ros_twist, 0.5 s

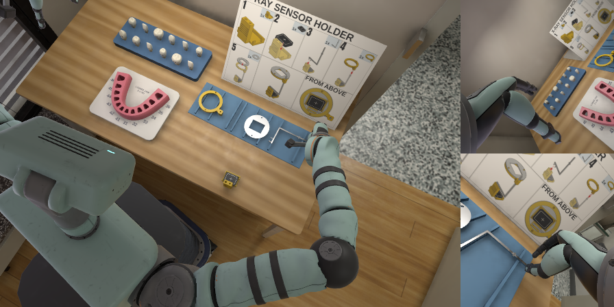R 652 -232 46, -1 9 -100, 98 21 1, 8, tips 13 25 105, 13 54 105, 5 36 63. L 385 408 349, 0 0 -100, -100 0 0, 81, tips 13 10 103, 18 -89 104, 3 -90 105. Base. Camera 228 -260 961, 24 20 -95, 65 -76 0

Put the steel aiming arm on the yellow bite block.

right_twist: {linear: {x: 0.000, y: 0.001, z: -0.047}, angular: {x: 0.00, y: 0.00, z: 0.00}}
right_gripper: {position: 0.008}
right_thumb: {thumb_x: 0.000, thumb_y: 0.000, thumb_z: 0.000}
right_index: {index_x: 0.000, index_y: 0.000, index_z: 0.000}
right_middle: {middle_x: 0.000, middle_y: 0.000, middle_z: 0.000}
left_twist: {linear: {x: 0.000, y: 0.000, z: 0.000}, angular: {x: 0.00, y: 0.00, z: 0.00}}
left_gripper: {position: 0.081}
left_thumb: {thumb_x: 0.000, thumb_y: 0.000, thumb_z: 0.000}
left_index: {index_x: 0.000, index_y: 0.000, index_z: 0.000}
left_middle: {middle_x: 0.000, middle_y: 0.000, middle_z: 0.000}
cmd_vel: {linear: {x: 0.000, y: 0.000}, angular: {z: 0.000}}
